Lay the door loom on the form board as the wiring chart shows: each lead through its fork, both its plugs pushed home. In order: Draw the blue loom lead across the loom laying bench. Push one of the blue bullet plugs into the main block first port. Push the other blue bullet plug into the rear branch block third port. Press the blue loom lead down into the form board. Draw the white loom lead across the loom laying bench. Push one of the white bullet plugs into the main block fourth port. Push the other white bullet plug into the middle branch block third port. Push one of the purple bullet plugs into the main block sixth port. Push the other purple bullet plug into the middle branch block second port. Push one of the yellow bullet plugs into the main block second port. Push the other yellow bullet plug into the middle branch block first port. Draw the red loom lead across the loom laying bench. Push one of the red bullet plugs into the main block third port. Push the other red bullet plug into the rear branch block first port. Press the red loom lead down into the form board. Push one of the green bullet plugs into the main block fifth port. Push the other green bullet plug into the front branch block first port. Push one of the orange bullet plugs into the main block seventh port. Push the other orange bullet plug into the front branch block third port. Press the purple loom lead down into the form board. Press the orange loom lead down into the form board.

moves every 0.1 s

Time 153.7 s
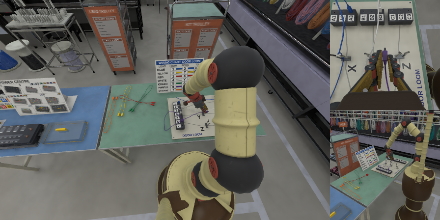C557 R576684371555583499506494400011e540543306 E487557

R530510526495500499500
R526507524495499498500
R522506521495499498500
R516504516
R510502510498500500500
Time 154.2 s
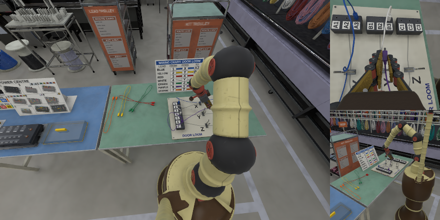C557 R587688381556582492506486401011e545550319 E487557

R504500504
hold
hold
hold
hold
hold
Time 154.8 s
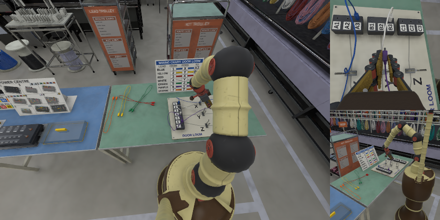C557 R588688382556582491506485401011e546551321 E487557

R499498499
hold
R499498498
hold
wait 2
R502503500500500499500
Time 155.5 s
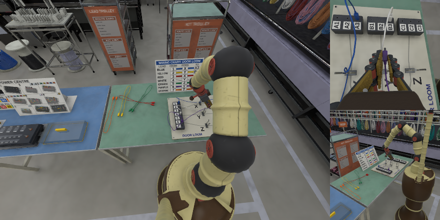C557 R588688382556582491506485401011e546551321 E487557

R504508500499500499500
R508515500498499499500
R511520500498499500500
R514523500498500500500
R515523500498500500500
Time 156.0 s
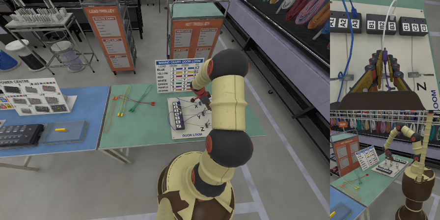C557 R592697383557581489507482402011e548557327 E487557

R518523500498500499500
R521520501
R528510504
R533497508502499502500
R536486509504501508500
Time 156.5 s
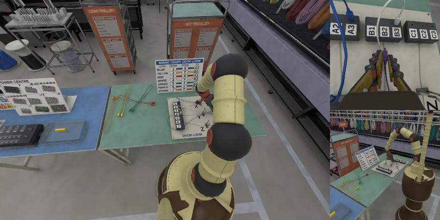C557 R603705384557581487506479402011e555563332 E487557

R535479507506502514500
R532477505506503522500
R528479504504503527500
R528484504503504529500
R530489504503504529500
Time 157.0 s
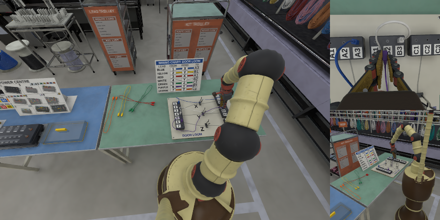C557 R621696388522597492507491401011e573556324 E487557

R532492502503504529500
R533493499503504530500
R533496497502504529500
R534498496502504529500
R536502496502503527500
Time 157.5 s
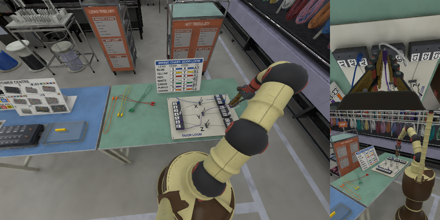C557 R638693388471596497502498400011e600569324 E487557

R538506495502503526500
R533509495501503527500
R526508495501503527500
R506505494501503526500
R484501493500503523500
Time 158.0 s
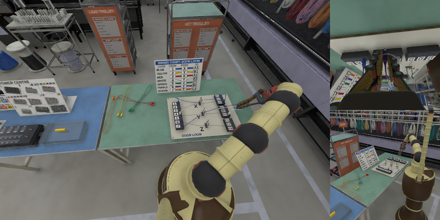C557 R652697386432573503497501400011e623603324 E487557

R469498494500503518500
R468496496500502513500
R473497496500501509500
R477499496500501507500
R483499497500501505500
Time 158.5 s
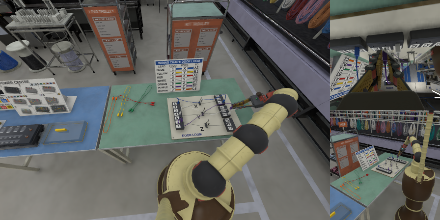C557 R639696385418556506493500400011e625605324 E487557

R488498498500500503500
R493498499
R496498499500500501500
hold
hold
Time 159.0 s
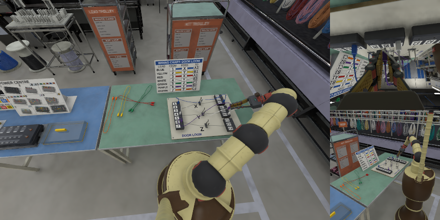C557 R636696385416554506493500400011e624604324 E487557

hold
Re499509500
R498497498
hold
hold
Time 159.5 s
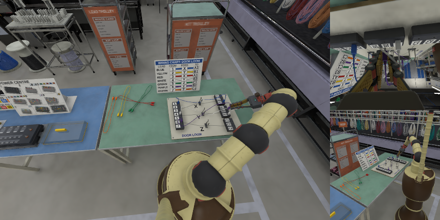C557 R636696384416554506493500400011e624604324 E487557

hold
R501504499
R501508499
R499510499
R497506499
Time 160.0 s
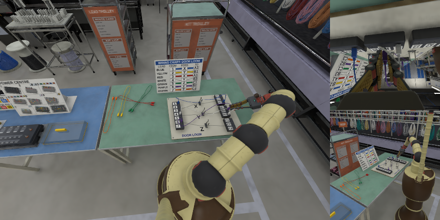C557 R636699385416553506493500400011e624607324 E487557

R497504499
R498502498
hold
hold
R499500499
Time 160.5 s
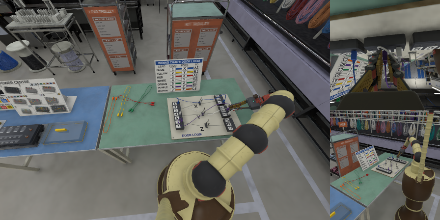C557 R636701385416553506493500400011e625608324 E487557

hold
hold
R498502499
R498504499
R497506499
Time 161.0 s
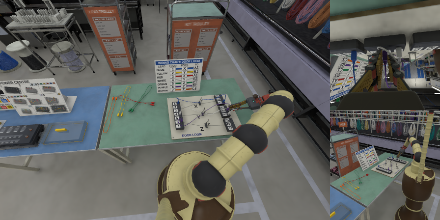C557 R636701385416553506493500400011e625609325 E487557

R497507499
R496509499
R496510499
R496510499
R495511499
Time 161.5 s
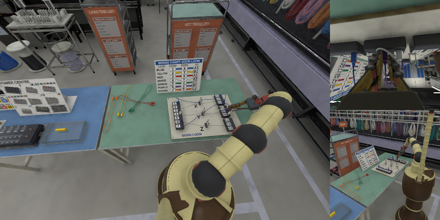C557 R636703386415553506493500400011e625611326 E487557

R495514499
R499499499500500499500
hold
R498498499
hold
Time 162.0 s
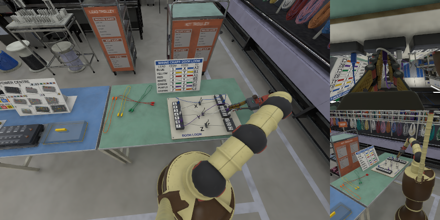C557 R636703385415553505494500400011e625611325 E487557

hold
hold
R498499499500501499500
hold
R498500499
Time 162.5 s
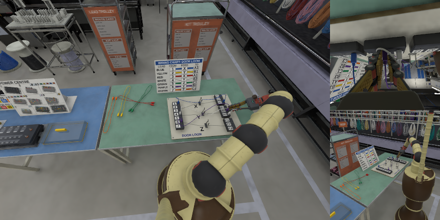C557 R636703385416554506493500400011e625609325 E487557

hold
hold
R499498499
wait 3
R499498498
hold
hold
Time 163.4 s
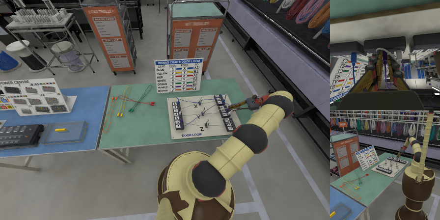C557 R636703385416554506493500400011e625609324 E487557

hold
R499498499500500500510
R499498499500500500507
hold
hold
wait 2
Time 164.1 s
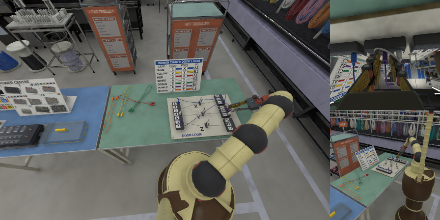C557 R636703385416554506493500400022e625609324 E487557

hold
R499498498
hold
hold
hold
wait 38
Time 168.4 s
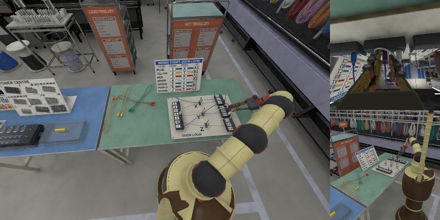C557 R636703384416554506493500400019e625609324 E487557

hold
R500497499
R506495498
R512489498500499499500
R514477497500497499500
R510464497500492497500
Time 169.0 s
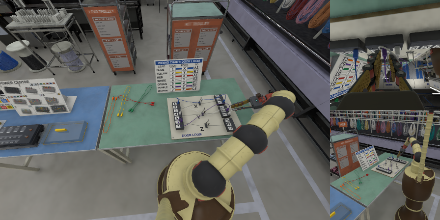C557 R640697384416554504496500400019e625609324 E487557

R498457497501480493500
R485457497502469489500
R476462499503462487500
R474468498504459487500
R469477497506459488500
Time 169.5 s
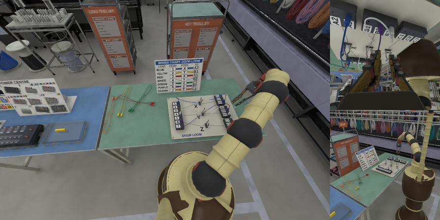C557 R633679383439570464551501414019e612595333 E487557

R463484497508460489500
R456489498509462490500
R450491499509464492500
R444493499509467494500
R440493500510469495500
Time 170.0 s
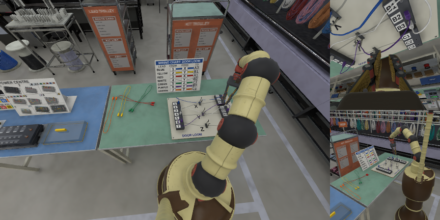C557 R609675383478584450592500461019e584570335 E487557

R437493500510471496500
R436493500509472498500
R435495500509473499500
R434495500509475500500
R434495500508476501500
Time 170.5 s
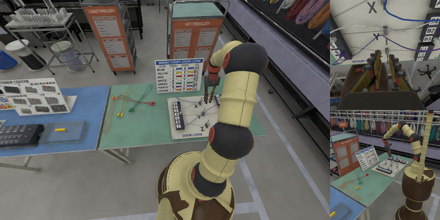C557 R577673384504592460600499508019e558552327 E487557

R434495500508477502500
R434496501508477503500
R433497500508477504500
R433497500507476505500
R434497500507476505500
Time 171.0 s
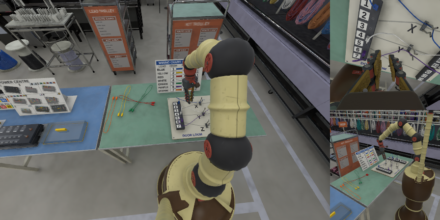C557 R543672386514596477587499549019e541544317 E487557

R434497501507475506500
R434498501507473507500
R434498501507471509500
R434499500507469510500
R436501501506469511500
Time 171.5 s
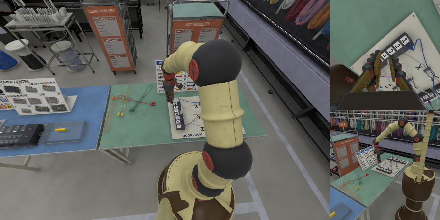C557 R509672387509600496552499586019e529541309 E487557

R437503501505468511500
R439505501503468512500
R441507501502469512500
R443509501501470512500
R445511500500470512500
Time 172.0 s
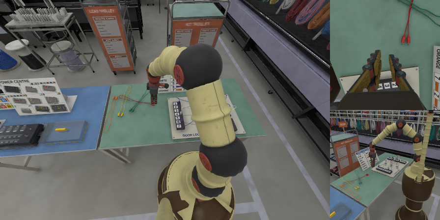C557 R478676388491600500499500600019e520543310 E487557

R447512500499470512500
R448513500498471512500
R450514501497472511500
R452515500496473510500
R454515500495473510500
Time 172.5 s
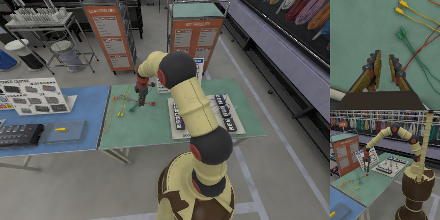C557 R452684388478597487450501587019e510554321 E487557

R455515500494474509500
R457516500494475508500
R458516499494475508500
R461516499493476507500
R462515500493476506500
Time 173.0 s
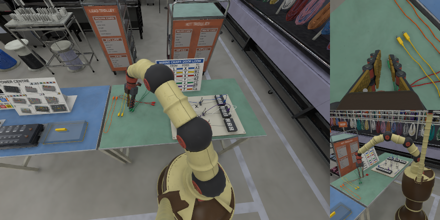C557 R430692388478591465417501556019e496573334 E487557

R463517499493477505500
R464516499493478505500
R468515499493480504500
R472513499493481503500
R479511499494485502500
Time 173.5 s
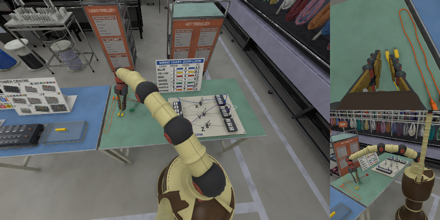C557 R413700388489585448402501522019e482603343 E487557

R486508498496490502500
R494503498498495502500
hold
hold
hold
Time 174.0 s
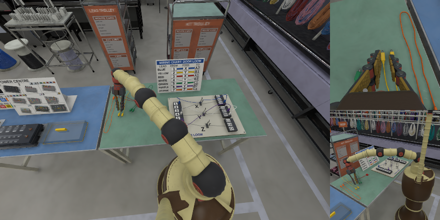C557 R410702388492583445401500515019e478616345 E487557

hold
R502499498500500500500
hold
R505498497
hold
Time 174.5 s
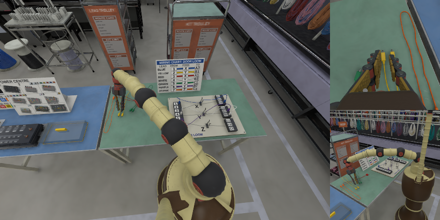C557 R410703388492583445401500515019e478616345 E487557

R504498498
hold
hold
R502498498500500500503
R499500497
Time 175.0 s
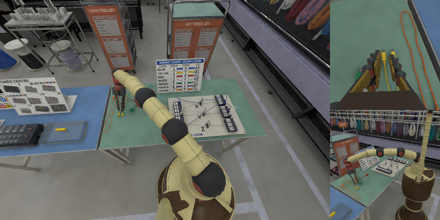C557 R410703388492583445401500515019e478616345 E487557

R495502497
R489506496
R486509496
R489508496
R494505496
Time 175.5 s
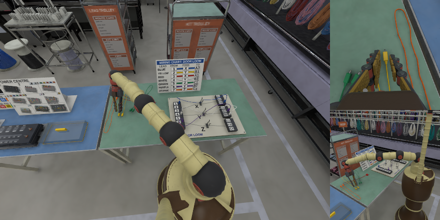C557 R404707388492583445401501515022e475628345 E487557

R499500496500501501500
hold
hold
R505498495
hold
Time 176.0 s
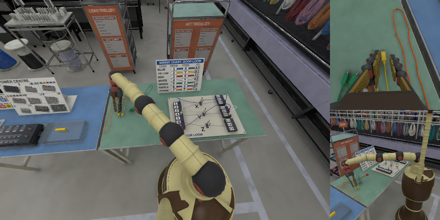C557 R403708388491583445401500515022e474631345 E487557

hold
hold
hold
R504500495500503500500
R505503493500506500500
R505506493500505500500
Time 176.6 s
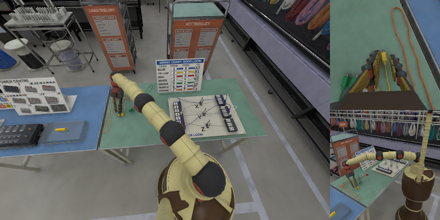C557 R404709387489583445402500520022e475626345 E487557

R504507496
R503509498
R502507498
R502503497
R503499497
